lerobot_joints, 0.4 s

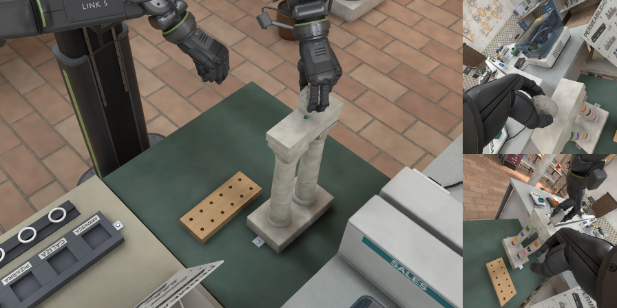R joints 127 46 -112 121 84 -58 55, 482 -103 401, 1 0 -100, 91 41 0, 6, tips 13 26 104, 13 53 105, 5 37 62, -8 34 56, -18 33 50. L joints 103 8 -91 56 88 -63 20, 664 -32 407, -1 1 -100, -86 51 1, 34, tips 13 -14 104, 20 -60 105, 5 -60 105, -9 -36 47, -18 -35 42. Torso joints 756. Base. Camera 998 -637 1067, -42 48 -77, 76 66 0
{"right_j1.pos": 126.7, "right_j2.pos": 46.3, "right_j3.pos": -112.2, "right_j4.pos": 121.3, "right_j5.pos": 83.7, "right_j6.pos": -57.7, "right_j7.pos": 54.9, "right_grip.pos": 8, "right_thumb_x.pos": 12.5, "right_thumb_y.pos": 25.7, "right_thumb_z.pos": 104.4, "right_index_x.pos": 13.0, "right_index_y.pos": 53.0, "right_index_z.pos": 105.5, "right_middle_x.pos": 5.4, "right_middle_y.pos": 36.6, "right_middle_z.pos": 62.1, "right_ring_x.pos": -8.4, "right_ring_y.pos": 33.7, "right_ring_z.pos": 55.7, "right_little_x.pos": -18.1, "right_little_y.pos": 32.6, "right_little_z.pos": 50.1, "left_j1.pos": 102.5, "left_j2.pos": 7.9, "left_j3.pos": -90.7, "left_j4.pos": 55.5, "left_j5.pos": 87.8, "left_j6.pos": -63.1, "left_j7.pos": 19.6, "left_grip.pos": 42, "left_thumb_x.pos": 12.7, "left_thumb_y.pos": -13.6, "left_thumb_z.pos": 104.5, "left_index_x.pos": 20.3, "left_index_y.pos": -59.6, "left_index_z.pos": 105.2, "left_middle_x.pos": 5.1, "left_middle_y.pos": -60.3, "left_middle_z.pos": 105.3, "left_ring_x.pos": -8.6, "left_ring_y.pos": -36.0, "left_ring_z.pos": 46.7, "left_little_x.pos": -18.2, "left_little_y.pos": -35.0, "left_little_z.pos": 42.4, "t1.pos": 755.6, "forward.pos": 0.0, "left.pos": 0.0, "turn_left.pos": 0.0}

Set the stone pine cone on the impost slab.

{"right_j1.pos": 126.7, "right_j2.pos": 46.3, "right_j3.pos": -112.2, "right_j4.pos": 121.3, "right_j5.pos": 83.7, "right_j6.pos": -57.7, "right_j7.pos": 54.9, "right_grip.pos": 9, "right_thumb_x.pos": 12.6, "right_thumb_y.pos": 25.6, "right_thumb_z.pos": 104.5, "right_index_x.pos": 12.4, "right_index_y.pos": 53.2, "right_index_z.pos": 105.5, "right_middle_x.pos": 5.4, "right_middle_y.pos": 36.6, "right_middle_z.pos": 62.2, "right_ring_x.pos": -8.5, "right_ring_y.pos": 34.0, "right_ring_z.pos": 55.3, "right_little_x.pos": -17.9, "right_little_y.pos": 32.5, "right_little_z.pos": 50.2, "left_j1.pos": 101.6, "left_j2.pos": 8.3, "left_j3.pos": -91.1, "left_j4.pos": 56.7, "left_j5.pos": 86.8, "left_j6.pos": -62.1, "left_j7.pos": 20.4, "left_grip.pos": 24, "left_thumb_x.pos": 14.1, "left_thumb_y.pos": -34.5, "left_thumb_z.pos": 99.6, "left_index_x.pos": 19.0, "left_index_y.pos": -49.1, "left_index_z.pos": 102.4, "left_middle_x.pos": 4.9, "left_middle_y.pos": -51.0, "left_middle_z.pos": 102.6, "left_ring_x.pos": -8.7, "left_ring_y.pos": -36.2, "left_ring_z.pos": 46.4, "left_little_x.pos": -17.9, "left_little_y.pos": -35.0, "left_little_z.pos": 42.4, "t1.pos": 755.6, "forward.pos": 0.0, "left.pos": 0.0, "turn_left.pos": 0.0}
